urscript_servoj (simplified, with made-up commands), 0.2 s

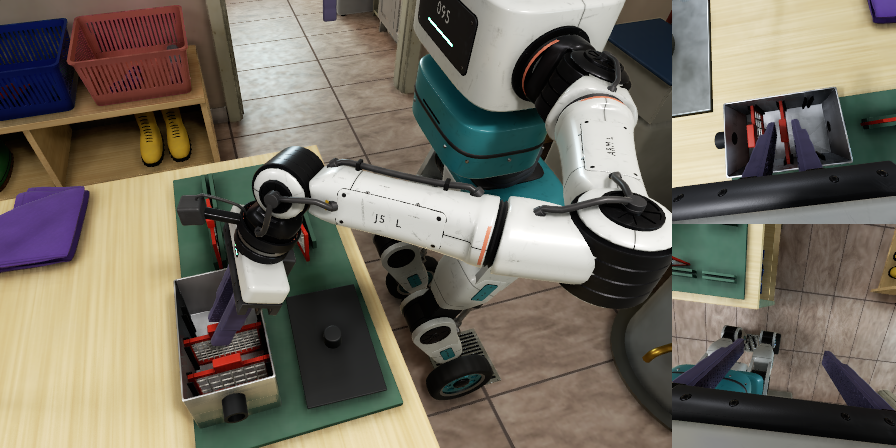R joints -10 135 44 121 -39 87 -128, 300 -221 274, 0 0 -100, 0 -100 0, 128. L joints 105 61 -104 98 80 -68 41, 579 347 106, 43 2 -90, 2 -100 -1, 26. Torso joints 347. Base. Camera 513 690 669, -17 -64 -75, -97 26 1
right: servoj([-0.1808, 2.3585, 0.7692, 2.1152, -0.6751, 1.5110, -2.2320])
right: rq_move(0)
left: servoj([1.8272, 1.0663, -1.8203, 1.7128, 1.3969, -1.1836, 0.7120])
left: rq_move(204)
set_torso([0.347])
set_base([0.000, 0.000, 0.0000])

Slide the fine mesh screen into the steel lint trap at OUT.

left: servoj([1.8552, 1.0603, -1.7974, 1.7082, 1.4219, -1.2331, 0.7013])
set_base([0.000, 0.000, 0.0001])
